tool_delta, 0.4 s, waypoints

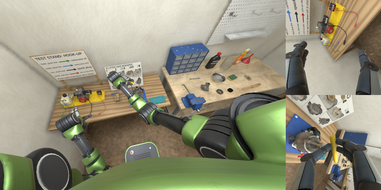R -126 692 574, 42 59 69, 30 -81 50, 8, tips 0 -12 144, 12 13 146, -12 13 146. L -457 686 236, -46 65 61, 39 76 -51, 126, tips 0 75 145, 12 -74 147, -12 -74 147. Base. Head -12 58. Camera 1834, 0 85 53, 100 0 0

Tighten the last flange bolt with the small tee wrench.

R500504503500465526492t500525486i500479491m500480491 L500500500500500500500 B500500500
